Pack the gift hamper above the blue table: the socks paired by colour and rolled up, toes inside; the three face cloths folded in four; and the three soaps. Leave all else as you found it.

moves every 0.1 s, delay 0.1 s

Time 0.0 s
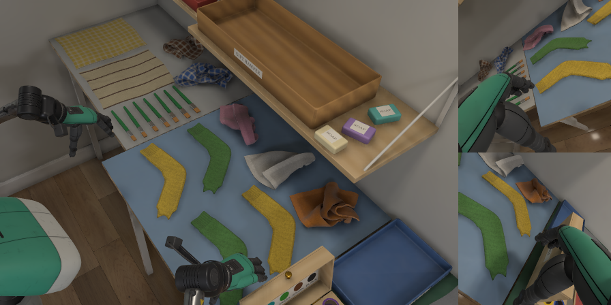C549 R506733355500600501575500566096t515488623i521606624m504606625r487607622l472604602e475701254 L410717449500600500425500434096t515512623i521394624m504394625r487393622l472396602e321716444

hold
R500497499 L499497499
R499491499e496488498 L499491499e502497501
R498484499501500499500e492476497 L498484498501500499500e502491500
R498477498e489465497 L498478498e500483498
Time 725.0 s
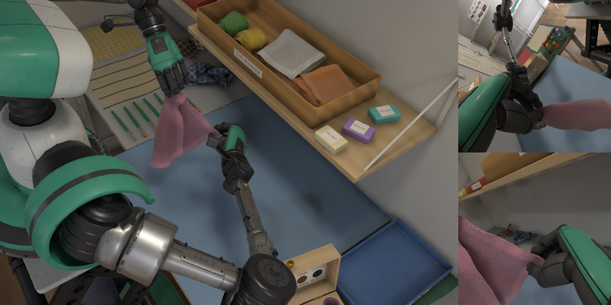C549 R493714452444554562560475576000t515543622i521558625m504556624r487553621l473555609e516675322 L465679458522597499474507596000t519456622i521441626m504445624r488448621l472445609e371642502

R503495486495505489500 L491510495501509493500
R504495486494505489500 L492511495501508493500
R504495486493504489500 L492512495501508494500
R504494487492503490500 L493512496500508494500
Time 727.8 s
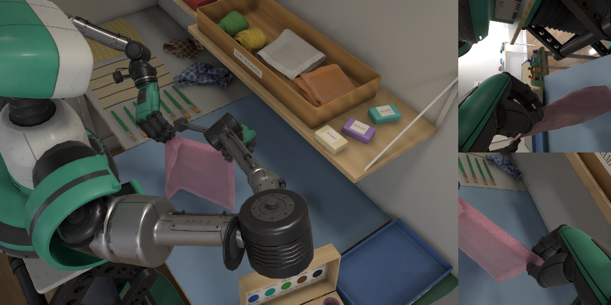C549 R504705426501600500529500596000t516543622i520557625m504556624r487553621l473555609e519629324 L462706445558579480532501595000t519456622i521441626m504445624r488448621l472446609e368650502

hold
hold
hold
hold
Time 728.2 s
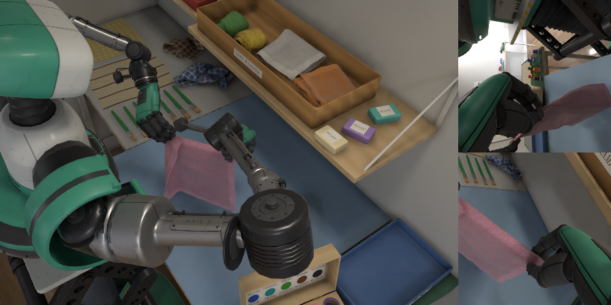C549 R505705426501600500529500596000t516543622i520557625m504556624r487553621l473555609e519629324 L462706445558579480532501595000t519456622i521441626m504445624r488448621l472446609e368650502

hold
hold
hold
hold
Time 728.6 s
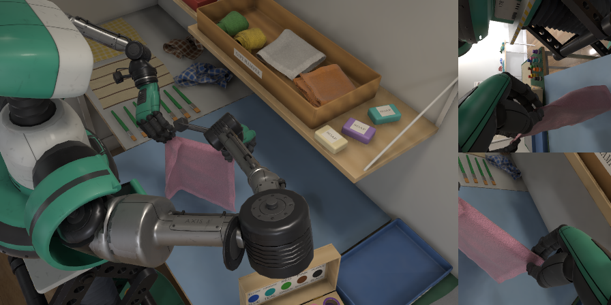C549 R505705426501600500529500596000t516543622i520557625m504556624r487553621l473555609e519629324 L462706445558579480532501595000t519456622i521441626m504445624r488448621l472446609e368650502

hold
hold
hold
hold
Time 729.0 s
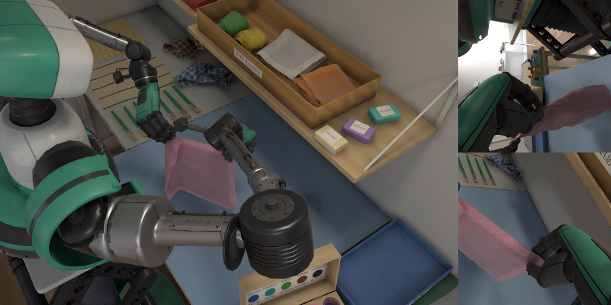C549 R505705426501600500529500596000t516543622i520557625m504556624r487553621l473555609e519629324 L462706445558579480532501595000t519456622i521441626m504445624r488448621l472446609e368650502

hold
hold
hold
hold
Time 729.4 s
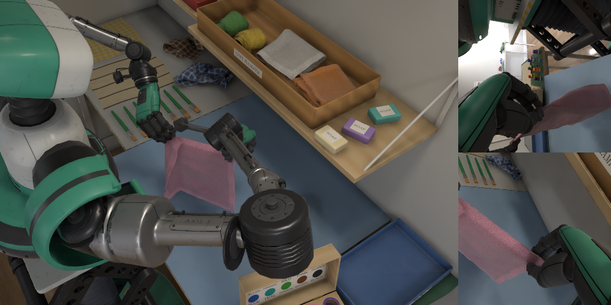C549 R505705426501600500529500596000t516543622i520557625m504556624r487553621l473555609e519629324 L462706445558579480532501595000t519456622i521441626m504445624r488448621l472446609e368650502

hold
hold
hold
hold
R494502498 L493502498501502499500
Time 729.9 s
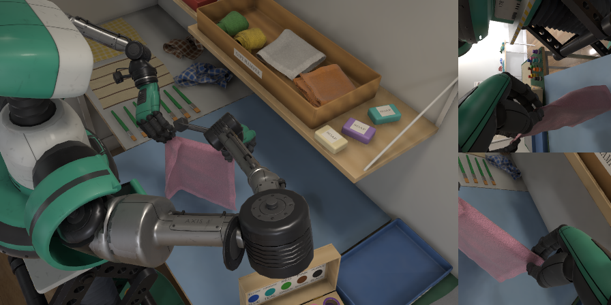C549 R505705426501600500529500596000t516543622i520557625m504556624r487553621l473555609e519629324 L462706445558579480532501595000t519456622i521441626m504445624r488448621l472446609e368650502

R488505495 L487505495501504499500
R482508492 L483508493500505500500
R481510491500500501500 L482509492500506500500
R485511492e501504500 L484510493500507500500
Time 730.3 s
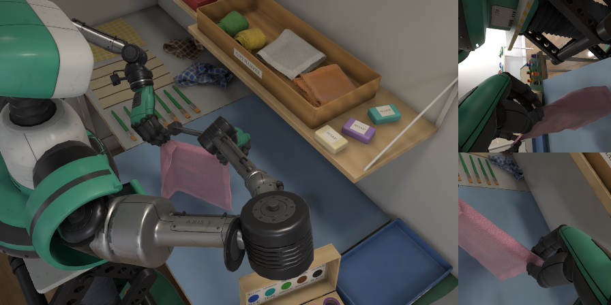C549 R500707424501600500529500596000t516543622i520557625m504556624r487553621l473555609e519630324 L458708443558579478536500593000t519456622i521441626m504446624r488448621l472446609e365650501

R491510493 L490510494500508500500
R498509495501500500500 L499510495500507500500
R505510495 L506510495500506501500
R514509494e499511487 L514509494500505500500
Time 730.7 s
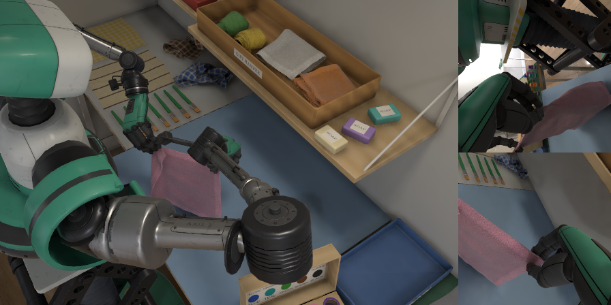C549 R496712421500600500529500596000t516543622i520557625m504556624r487553621l473555609e519634322 L454713440555579472546500589000t519456622i521441626m504446624r488448621l472446609e368652502

R520508493e498513484 L519508494500505500500
R521508495499500501500e498510490 L520508496
R520508500 L519507500500502501500
R518509505499500500500 L518509505499501501500e521503502
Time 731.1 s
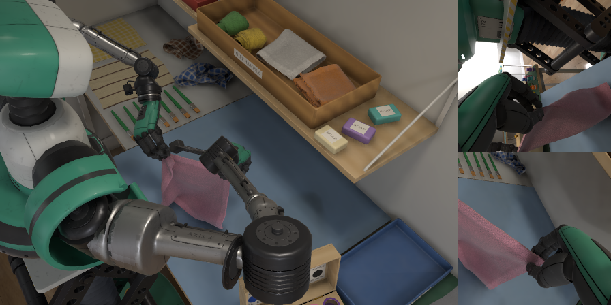C549 R504716419499600500529500596000t516543622i520557625m504556624r487553621l473555609e519638318 L462717438553579468551500586000t519456622i521441626m504446624r488448621l472446609e380654504

R517507508499500500500 L517508509499500500500e516500501
R514509510498500501500 L514510511499498500500
R512512512498500501500 L510512512498498501500
R510512514 L509512514498498501500
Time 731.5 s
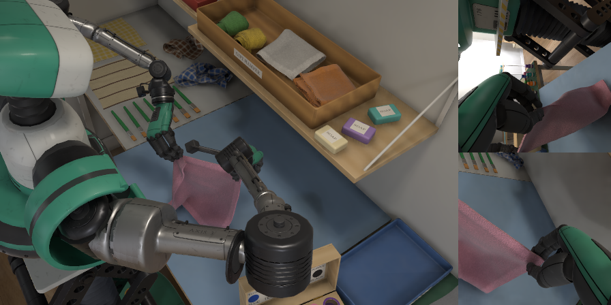C549 R510720422498600498529503596000t516543622i520557625m504556624r487553621l473555609e521637324 L469720442552579467551502586000t519456622i521441626m504446624r488448621l472446609e385655504

R509512514499500500500 L509513515499498501500
R509513514499500500500 L508513514499498501500
R508513513499500500500 L507513513500498500500
R507514513 L506514513500498500500
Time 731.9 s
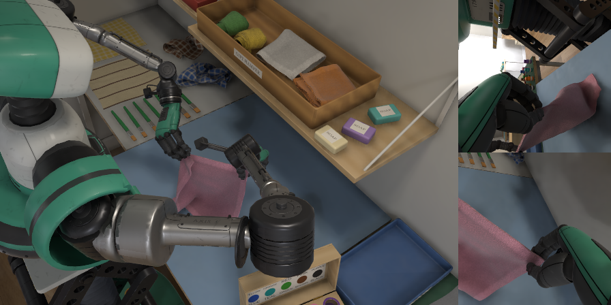C549 R514726428498600496529505596000t516543622i520557625m504556624r487553621l473555609e522639332 L472726447552579467548505587000t519456622i521441626m504446624r488448621l472446609e388658504

R507514513 L506514513500498500500
R507514513 L506514513500498500500
R507514513 L506514513501498500500e506504499
R506514513 L505515513501498500500e506503499
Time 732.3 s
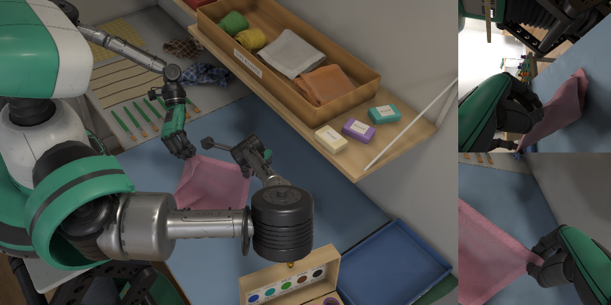C549 R517732434498600495529505596000t516543622i520557625m504556624r487553621l473555609e523643339 L475732453553578468546505589000t519456622i521441626m504446624r488448621l472446609e390660504

R506514513 L505515514500498500500e505504499
R506514513500500500500 L505514514500497500500e505505499
R506514513 L506514513500497501500
R507514513499500500500 L506514513500497501500
